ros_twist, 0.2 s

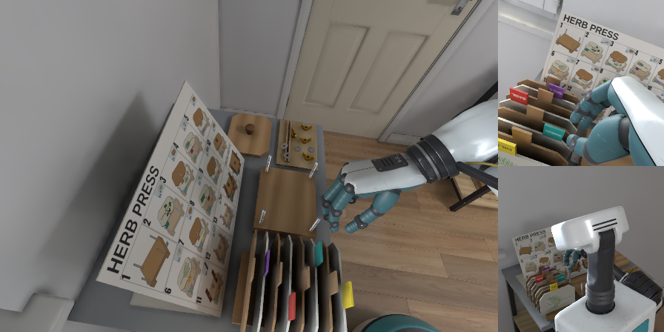R 548 -378 237, 22 31 -92, 95 -26 14, 14, tips 15 33 125, 23 61 125, 6 61 126, -10 40 66, -21 39 60. Base. Camera 746 -232 608, -11 -58 -80, -99 9 8

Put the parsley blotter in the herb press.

twist: {linear: {x: 0.081, y: 0.077, z: -0.055}, angular: {x: 0.22, y: -0.01, z: 0.00}}
gripper: {position: 0.013}
thumb: {thumb_x: 0.000, thumb_y: 0.000, thumb_z: 0.000}
index: {index_x: 0.000, index_y: 0.000, index_z: 0.000}
middle: {middle_x: 0.000, middle_y: 0.000, middle_z: 0.000}
ring: {ring_x: 0.000, ring_y: 0.000, ring_z: 0.000}
little: {little_x: 0.000, little_y: 0.000, little_z: 0.000}
cmd_vel: {linear: {x: 0.000, y: 0.000}, angular: {z: 0.00}}
